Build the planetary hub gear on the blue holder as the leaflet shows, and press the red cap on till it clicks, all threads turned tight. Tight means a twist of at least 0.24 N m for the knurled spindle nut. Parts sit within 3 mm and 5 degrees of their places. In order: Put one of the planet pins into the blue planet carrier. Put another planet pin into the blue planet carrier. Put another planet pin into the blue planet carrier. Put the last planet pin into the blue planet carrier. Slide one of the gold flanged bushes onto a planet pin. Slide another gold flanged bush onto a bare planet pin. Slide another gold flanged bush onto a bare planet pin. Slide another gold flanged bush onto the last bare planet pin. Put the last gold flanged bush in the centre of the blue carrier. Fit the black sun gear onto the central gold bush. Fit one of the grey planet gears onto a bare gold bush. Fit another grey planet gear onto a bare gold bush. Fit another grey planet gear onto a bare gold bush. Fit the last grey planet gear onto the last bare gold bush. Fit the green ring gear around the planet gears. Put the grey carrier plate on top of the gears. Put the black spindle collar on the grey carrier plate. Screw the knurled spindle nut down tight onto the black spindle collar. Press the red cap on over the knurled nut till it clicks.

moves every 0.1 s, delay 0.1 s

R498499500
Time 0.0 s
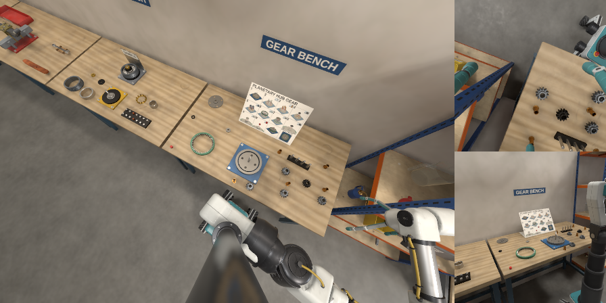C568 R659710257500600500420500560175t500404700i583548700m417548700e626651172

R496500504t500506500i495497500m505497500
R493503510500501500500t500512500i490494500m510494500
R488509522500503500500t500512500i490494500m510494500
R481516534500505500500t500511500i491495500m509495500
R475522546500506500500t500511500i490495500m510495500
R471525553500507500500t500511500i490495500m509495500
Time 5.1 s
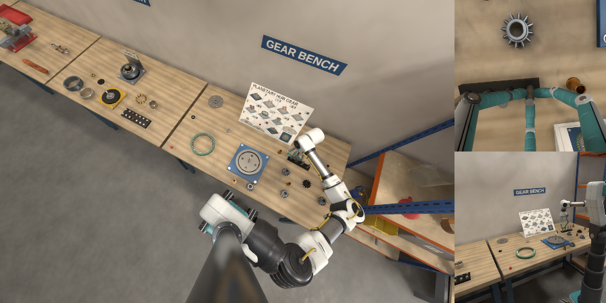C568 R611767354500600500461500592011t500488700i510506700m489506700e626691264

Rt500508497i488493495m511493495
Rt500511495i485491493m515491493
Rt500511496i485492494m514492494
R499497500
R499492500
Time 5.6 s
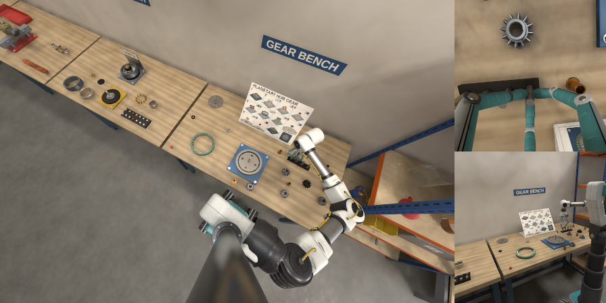C568 R611767354500600500461500592009t500489699i509505700m490505699e626691264

R498484500
R493474499
R486465499
R470462498
R454463498
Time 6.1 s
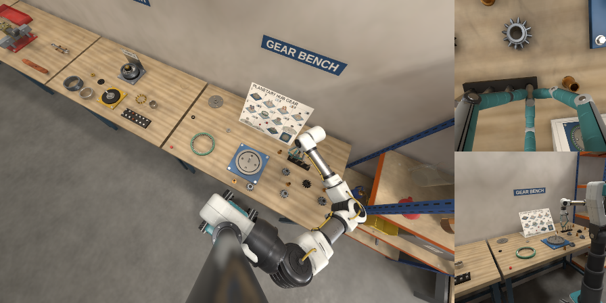C568 R609761354500600500461500592009t500489699i509505700m490505699e627689264

R440471498
R433478498
R430485497
R428489497499500501500m515493494e483505524
R427490497e482502526
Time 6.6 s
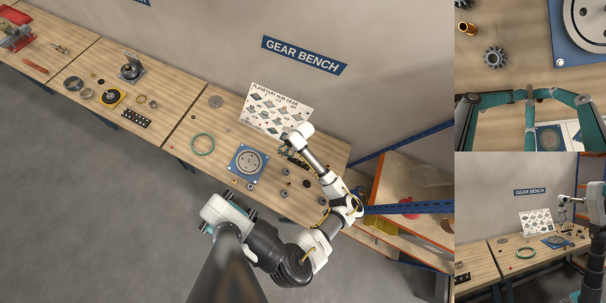C568 R586750353501600500461500592009t500489699i509505700m490505699e623689272

R427490497e484491529
R427490497e482490531
R427491496e479491532
R427492496e477486534
R427492496e474486535
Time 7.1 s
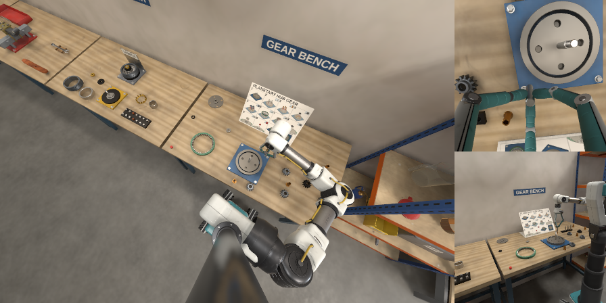C568 R557746352500600500461500592009t500489699i509505700m491506699e615686285

R428496496
R430502496
R442517497
R456531498
R474536499
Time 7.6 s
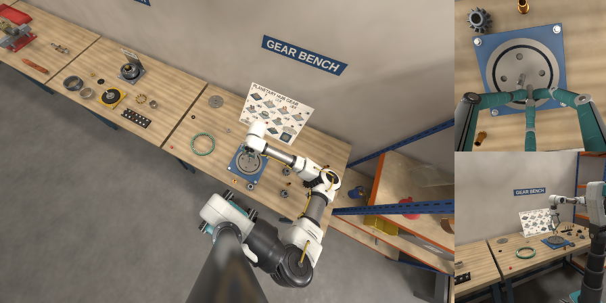C568 R533747351500600499461501592009t500489699i509505700m491506699e605685295

R487531499
R495520499
hold
hold
hold
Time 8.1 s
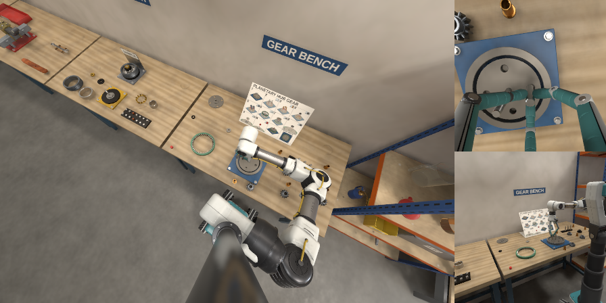C568 R527758351500600499461501592009t500489699i509505700m491506699e600691296

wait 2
R498499501
R498499503501500499500t500509497i485493493
R498500504
R498502503
R499504501
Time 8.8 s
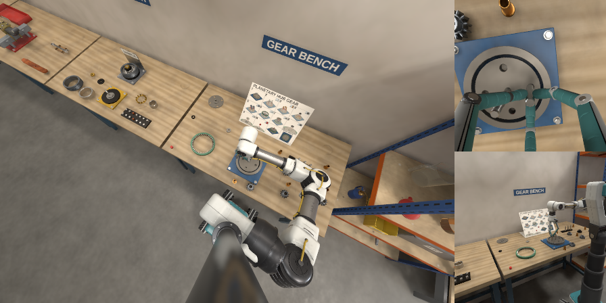C568 R527758351500600500461500592009t500489699i509505699m491506699e600691296

R499506500
R499506500
R498507500
R498507500
R498507500
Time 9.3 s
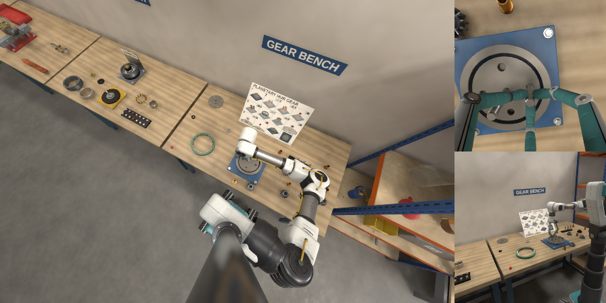C568 R527760352500600500461500592009t500489699i509505699m491506699e599692296

R499506500
R499506500
R499506500
R499506499
R499505499
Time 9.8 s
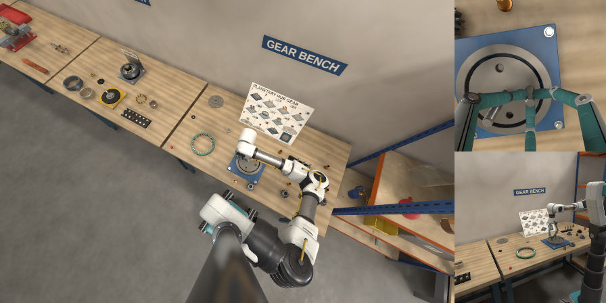C568 R527763352500600500461500592009t500489699i509505699m490506699e599693295

hold
hold
R498501500t500507498i489494496m511494496
R498499500t500502500i496498499m504498499
R499492500t500499500i501500500m499500500
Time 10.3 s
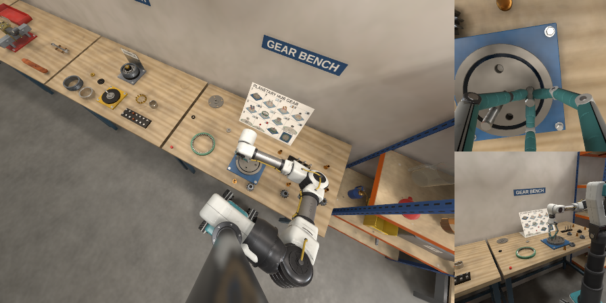C568 R527764352500600500461500592009t500489699i509505699m491506699e599694295

R499483500t500499500i501501500m499501500
R499465500t500498500i501501500m499501500
R501450500t500501500i499500500m501500500
R515447499500502500500t500498500i502501500m498501500e516473501
R532455498499503500500t500494500i506504500m494503500
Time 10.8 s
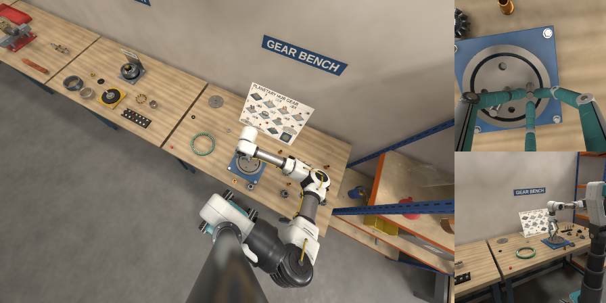C568 R527756352500600501461500592013t500487699i511506699m489507700e600690296

R551473498499506500500t500493500i507504500
R564489497499508500500
R570502497500509500500t500498500m498501500
R573508497500510500500
R574510497500511500500
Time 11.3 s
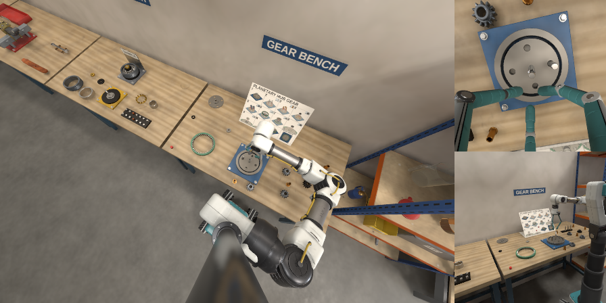C568 R547746351500600500469500595027t500480699i517510699m483510700e613684288

R574510497500511500500
R573511497500511499500
R573511497500511499500
R573511497500511499500e523494466
R573510497500511500500
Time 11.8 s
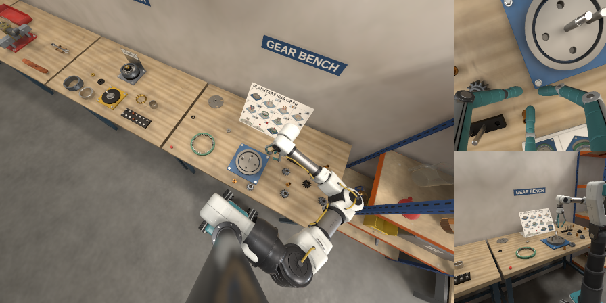C568 R576750350500600500483500599028t500480699i518510700m482510700e624684273

R574510497500511500500
R573510497500510499500
R571512497500509499500
R565513497500508499500
R551515498500507499500
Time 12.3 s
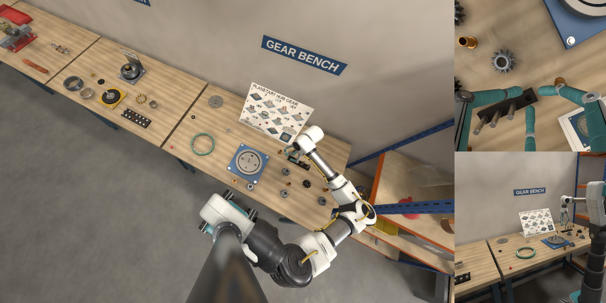C568 R605755350499600500497500600028t500480699i518510700m482510700e631682262

R535515498
R518512499
R507506499
hold
hold
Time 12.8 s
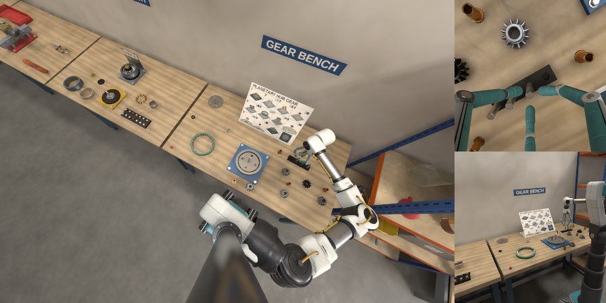C568 R619761349500600500503500600028t500480699i518510700m482510700e632683258

R499499500
hold
R499500500
R499505500
R499511500501500500500
R499516500
R499517500t500502500i498498500m503498500
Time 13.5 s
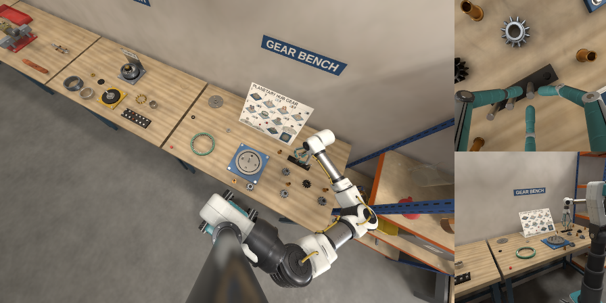C568 R619762349500600500503500600028t500480699i518510700m482510700e632684258

R498513500t500505500i496497500m505497500
R498508500
Rt500505500i496498500m505497500
Rt500505500i496498500m505497500
Ri496498500m505497500
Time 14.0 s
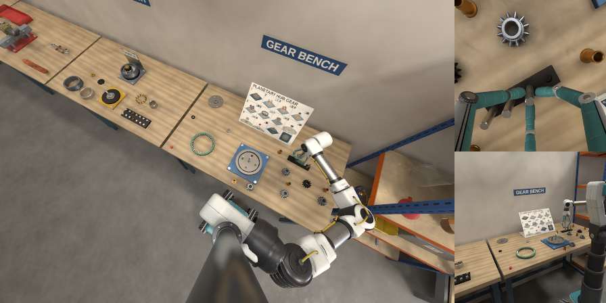C568 R619767349500600500503500600017t500485699i513508699m488507700e631687258

Rt500505500i496498500m505497500
Rt500502499i498499499m503498498
Rt500506498i493496497m508495496
Rt500509496i487492494m513492494
Rt500511496i486492494m514492494
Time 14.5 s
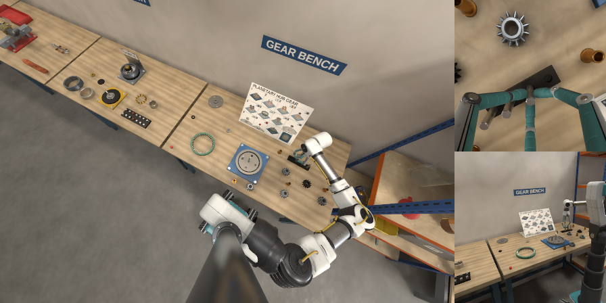C568 R619767349500600501503499600010t500488699i511506699m491505699e631687258

hold
R498492500
R497484499499500500500
R488475495e505488499
R476471490
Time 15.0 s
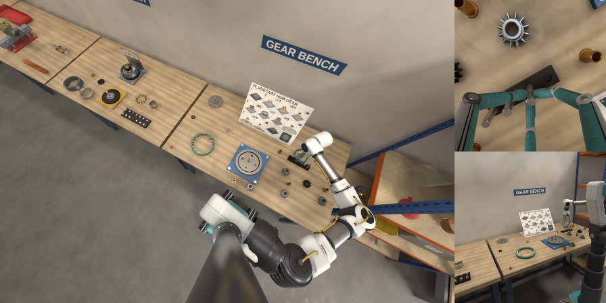C568 R619765349500600500504500600009t500489699i510506699m492505699e631686258

R459475482
R445481476
R435489473
R430493473
R428496475
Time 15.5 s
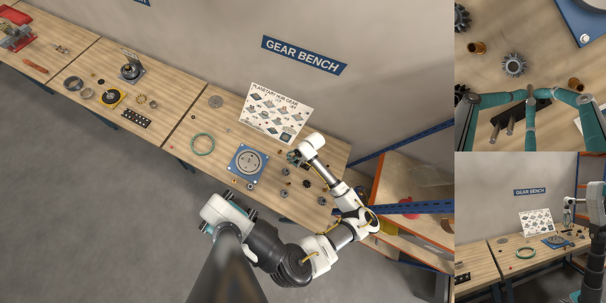C568 R602757342500600500503500600009t500489699i510506699m492505699e633684256

R426496478e492510510
R426496482
R424496486
R424497491
R423497496
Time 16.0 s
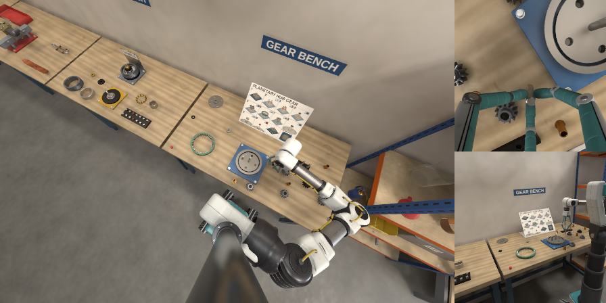C568 R573757334500600500503500600009t500489699i510506699m492505699e629689261

R424496501
R424496504
R426498507e466502547
R431501508e468493546
R445505506e474493535
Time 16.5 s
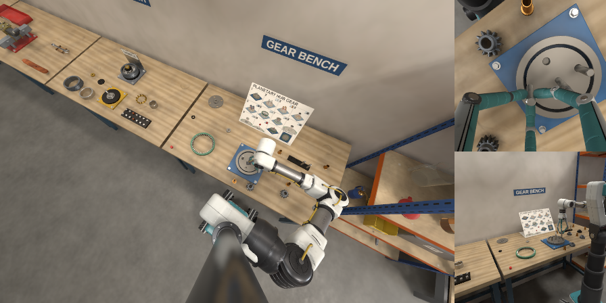C568 R544756335500600500503500600009t500489699i510506699m492505699e616695277

R462509504
R478508501
hold
R496501500
hold
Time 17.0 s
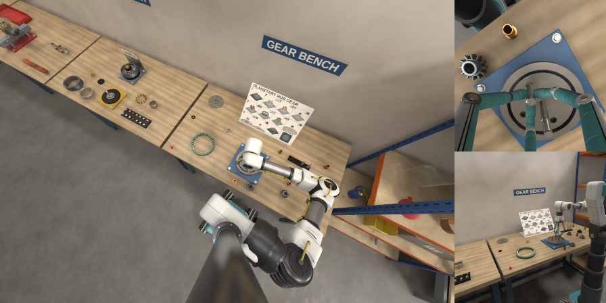C568 R532758336500600499503501600009t500489699i510506699m492505699e609694287

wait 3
R499501499
R499502498
R499504498i487491494m513491494
R499505499
R499506499
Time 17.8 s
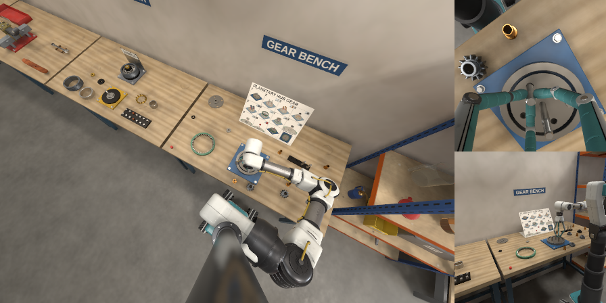C568 R532759336500600500503500600009t500489699i510506699m492505699e609694287

R499507500
R499507500
R499507500
R499506500
R499506500501500500500
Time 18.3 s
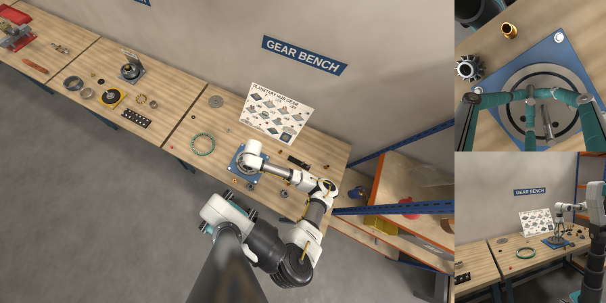C568 R532762336500600499503501600009t500489699i510506699m492505699e608696286

R499506500
R498506500
R498504499
hold
hold
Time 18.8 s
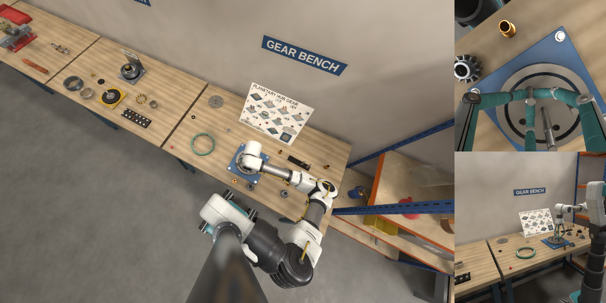C568 R532765336500600500503500600009t500489699i510506699m492505699e608697285

hold
Rt500505499i493496498m506496498
R499499500499501499500t500500501i500500501m500500501
R499492500t500499500i501500500m499500500
R499483500t500501499i500500499m501500499
R502468500t500500499i500500499m500500499
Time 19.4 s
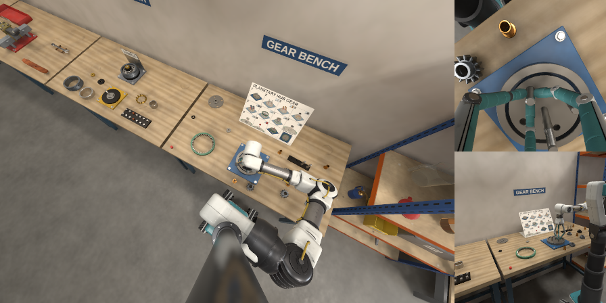C568 R532764336500600500504500600012t500488700i512506700m490506700e608697286

R509456501t500499500i500500499m499500500
R529460503t500492500i506503500m492505500
R548472504i506503500m492505500
R563487504i504503501
R569497504m498501500
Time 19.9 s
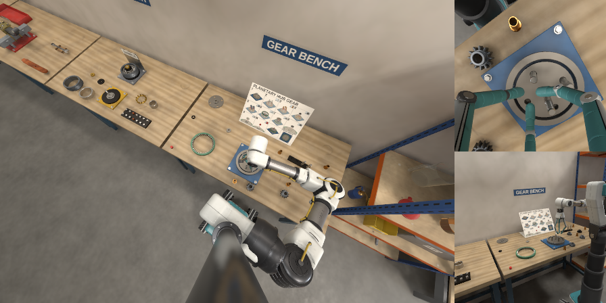C568 R540752337500600500504500600024t500481699i516509699m484509699e614690284

R571502505e535487460
R572504505e532486461
R572504506
R572504505
R573505505i501500500
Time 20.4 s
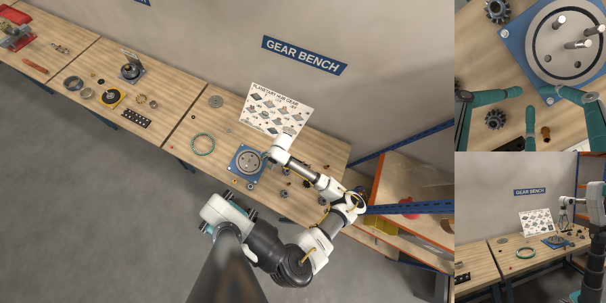C568 R567752339500600499504501600027t500480699i517510700m483510699e627684269

R573505505
R573505505
R572504505
R572504505
R572505505
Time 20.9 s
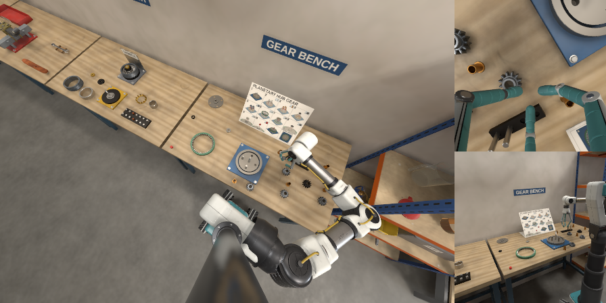C568 R596754341500600499504501600028t500480699i518510700m483510699e633681258

R569506505e507491486
R564508504
R549511503
R534513502
R518510501
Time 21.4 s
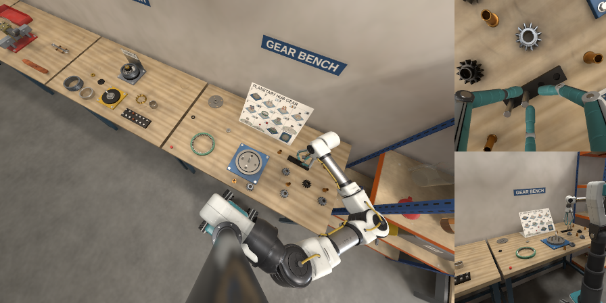C568 R623757343500600499504501600028t500480699i518510700m483510699e635678253

hold
hold
hold
hold
R499506501
R499513502501500500500
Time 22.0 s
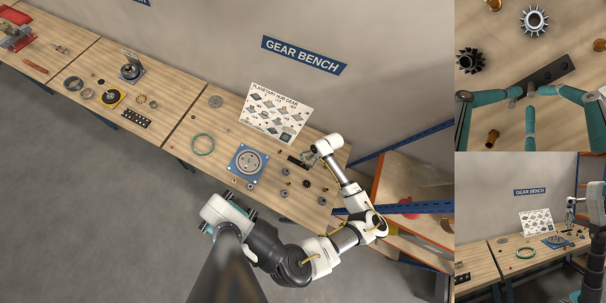C568 R628760343500600500504500600028t500480699i518510700m483510699e635679252

R498519502
R499519501t500502500i497499500m502499500
R499514500t500504500i495498500m504498500
R498508500i495498500
Rt500504500i495497500m504498500
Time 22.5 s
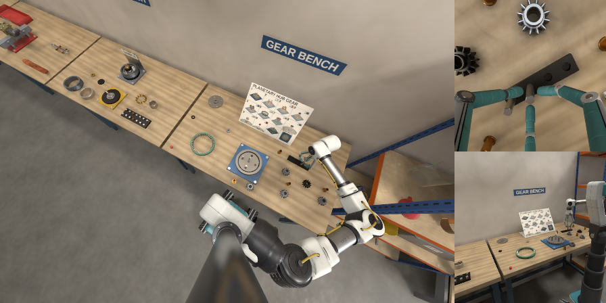C568 R628767344500600500504500600024t500482699i516509700m484509699e634682253

Rt500504500i496497500m504498500
Ri496497500m504498500
Rt500504501i495497500m504498501
Rt500504500i499500499m504497500
Rt500501500i497498499m502498499
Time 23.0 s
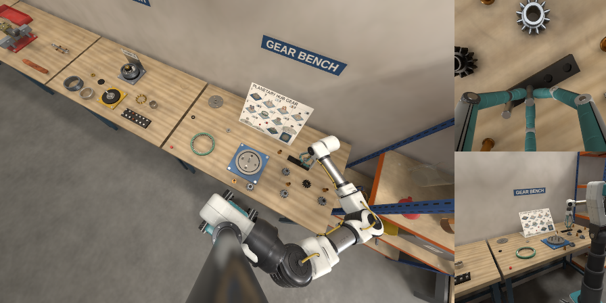C568 R628768344500600500504500600011t500487700i510506700m490507700e634683253

Rt500505497i492495496m507495496
Rt500507496i488493495m509494495
R499498500t500507497i490494496m509495496
R499492500
R497485500499499500500
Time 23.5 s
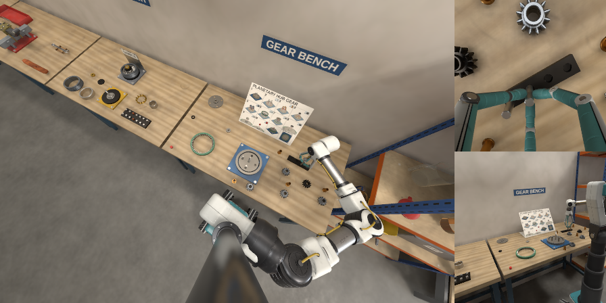C568 R628768344500600500504500600009t500488699i509505699m491506699e634683253

R489476501
R477472503
R459475506500499500500e499493510
R445480508t500508498i489492496m511494496e496497515
R434488509500498500500t500510497i488492495m512493495e492501521
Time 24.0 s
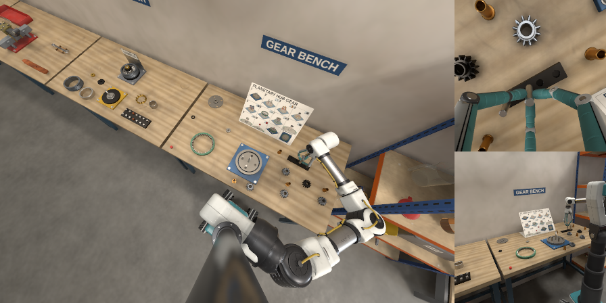C568 R620759345500600500503500600009t500488699i509505699m491506699e634680254

R430492509i487491495m513493495
R427495510500498500500
R427496510500498500500
R427497510500497501500
R427496510
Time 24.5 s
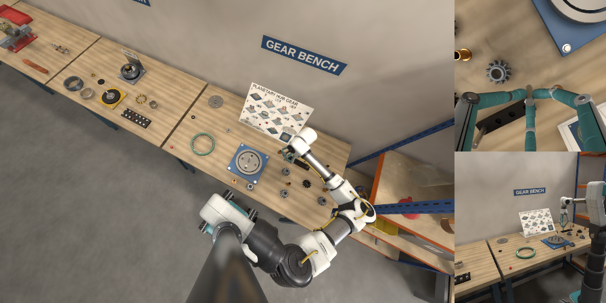C568 R593757349500600500501500600009t500488699i509505699m491506699e630682264

R428496510500498501500e477507535
R427496510500498500500e474506537
R427496510500498500500e471505538
R427496510500497500500
R430498510
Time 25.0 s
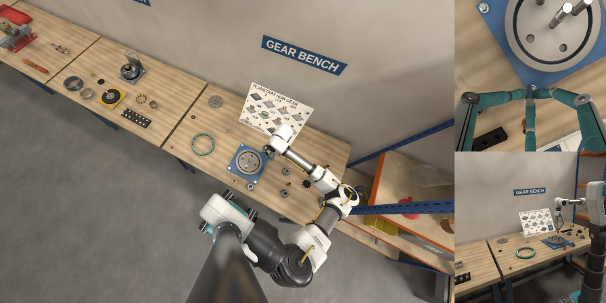C568 R565756353500600500497500600009t500488699i509505699m491506699e620685278

R435501509
R449506507500499500500
R465509504
R480508502
hold
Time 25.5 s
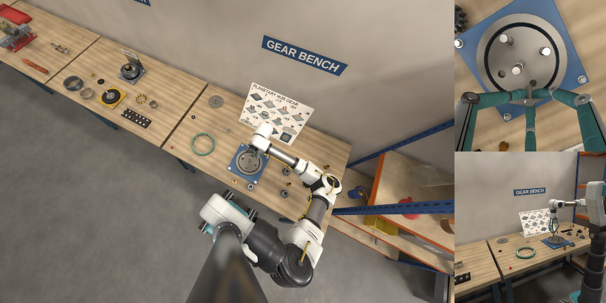C568 R545758356500600499495501600009t500488699i509505699m491506699e609688290

Rm512492495
hold
hold
R499500500
R499501501
R499503501
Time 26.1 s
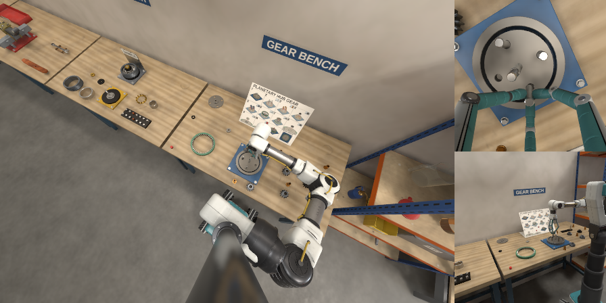C568 R544759356500600500495500600009t500488699i509505699m491505699e607689291

R498505501
R498506500
R498506500
R498506500
R498506500
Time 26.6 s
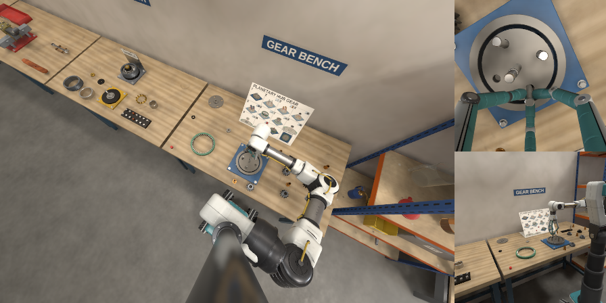C568 R543761357500600500495500600009t500488699i509505699m491505699e607690291

R499508499
R499499500
R499498499
hold
hold
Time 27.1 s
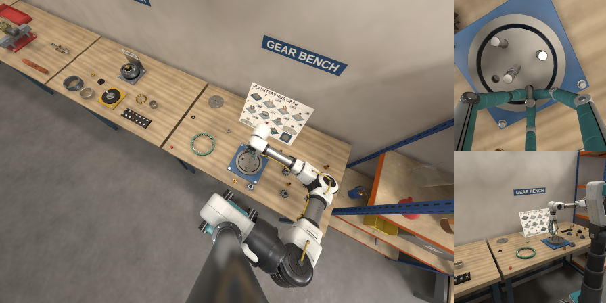C568 R543761357500600500495500600009t500488699i508505699m492506699e606691291

hold
hold
R499494499i488490494m511491495
R499490499
R499490499
hold
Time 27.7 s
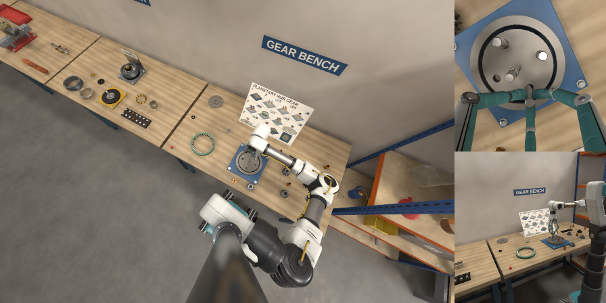C568 R543760357500600500495500600009t500487699i508505699m491505699e607690291

hold
R499498500
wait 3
R498501500
R498503500501500499500
R498505500
